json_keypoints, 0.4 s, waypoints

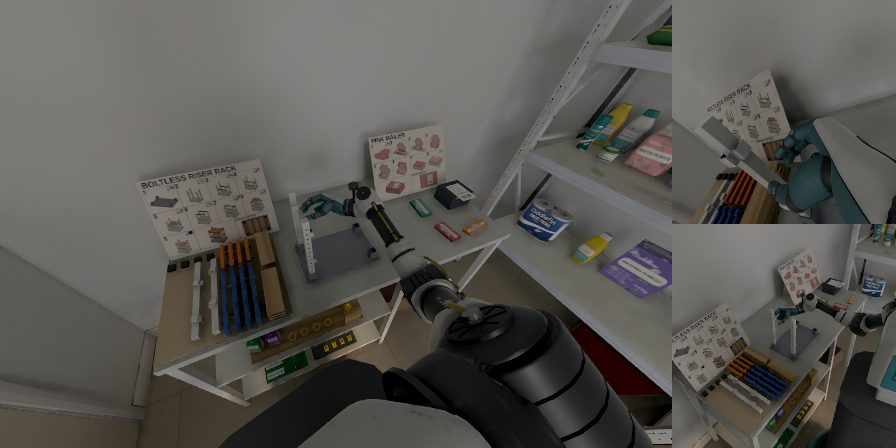R 602 -268 182, 17 93 -33, 98 -18 0, 29, tips 15 25 124, 24 69 126, 7 69 125, -10 40 62, -21 40 56. Base. Camera 60 -48 712, 59 -37 -71, -53 -85 0
{"arm": {"points": [581.1, -379.2, 221.6, 577.6, -263.3, 182.1, 625.8, -272.3, 182.0], "thumb": [15.0, 24.8, 124.5], "index": [24.1, 69.1, 125.9], "middle": [6.6, 68.6, 125.2], "ring": [-9.7, 40.5, 62.1], "little": [-21.5, 39.8, 55.7]}, "base": [0.0, 0.0, 0.000]}

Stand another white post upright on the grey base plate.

{"arm": {"points": [629.0, -364.5, 367.6, 609.0, -277.7, 283.5, 657.5, -273.6, 290.6], "thumb": [15.1, 25.2, 124.5], "index": [24.1, 68.8, 124.9], "middle": [6.6, 68.8, 125.2], "ring": [-9.7, 40.5, 65.7], "little": [-20.8, 39.8, 59.3]}, "base": [-0.1, 0.0, 0.000]}
